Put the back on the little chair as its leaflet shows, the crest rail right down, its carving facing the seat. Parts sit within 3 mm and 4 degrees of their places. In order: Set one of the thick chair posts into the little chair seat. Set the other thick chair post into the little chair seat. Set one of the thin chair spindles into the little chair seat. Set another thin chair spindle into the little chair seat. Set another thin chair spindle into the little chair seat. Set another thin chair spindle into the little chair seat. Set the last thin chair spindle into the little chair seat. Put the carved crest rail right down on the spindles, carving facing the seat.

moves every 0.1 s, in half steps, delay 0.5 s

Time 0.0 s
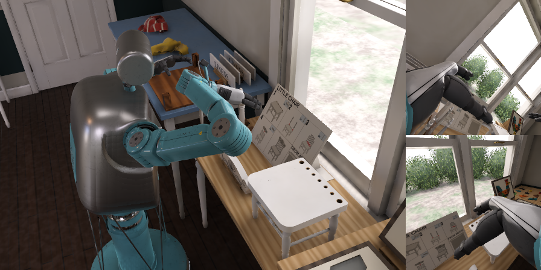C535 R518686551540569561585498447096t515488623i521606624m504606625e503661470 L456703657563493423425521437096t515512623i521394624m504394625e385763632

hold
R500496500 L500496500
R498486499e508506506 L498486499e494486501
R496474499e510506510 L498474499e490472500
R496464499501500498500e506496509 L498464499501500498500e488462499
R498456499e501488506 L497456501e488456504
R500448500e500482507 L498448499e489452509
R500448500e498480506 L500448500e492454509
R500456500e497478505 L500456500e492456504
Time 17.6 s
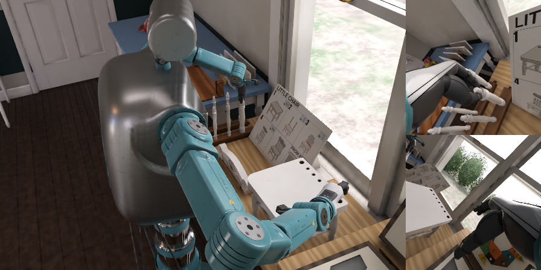C535 R571712450527591533557458571096t515488623i521606624m504606625e503647369 L523750659500600499491499400008t515465624i524441626m506444625e456668627

L500496500
L500482500
L500464500
L500442500e488468511
L500424500e484460513
L503408492
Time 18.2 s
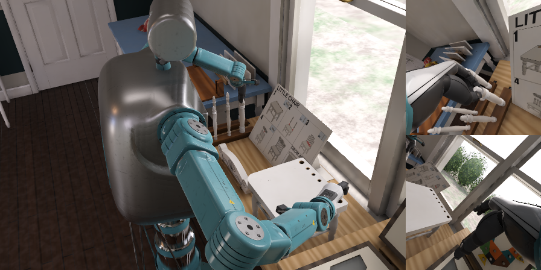C535 R571712450527591533557458571096t515488623i521606624m504606625e503647369 L523750659500600500491499400006t516464624i524440626m506446624e456668627

L508400481500502500500
L515400464500508500500
L523408445499514502500
L530420431499520502500
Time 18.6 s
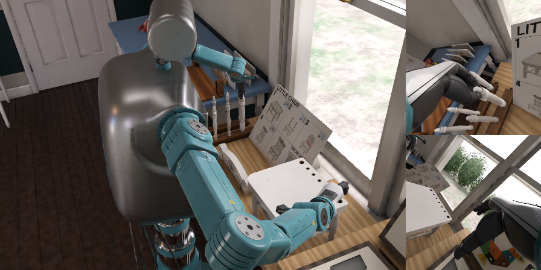C535 R571712450527591533557458571096t515488623i521606624m504606625e503647369 L523740659500600500491500400006t516464624i524440626m506446624e453662630

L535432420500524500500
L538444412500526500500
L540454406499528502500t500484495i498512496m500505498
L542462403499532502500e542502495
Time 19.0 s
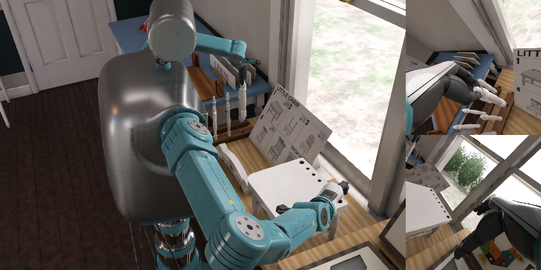C535 R571712450527591533557458571096t515488623i521606624m504606625e503647369 L526719653501600500487500401006t516464624i524440626m506446624e450655631

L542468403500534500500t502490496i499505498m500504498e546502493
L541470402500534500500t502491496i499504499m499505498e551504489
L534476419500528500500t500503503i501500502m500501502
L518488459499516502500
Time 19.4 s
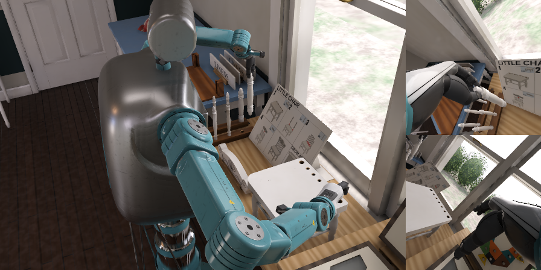C535 R571712450527591533557458571096t515488623i521606624m504606625e503647369 L533705635500600500469500405004t515463624i524440626m506447624e455655631

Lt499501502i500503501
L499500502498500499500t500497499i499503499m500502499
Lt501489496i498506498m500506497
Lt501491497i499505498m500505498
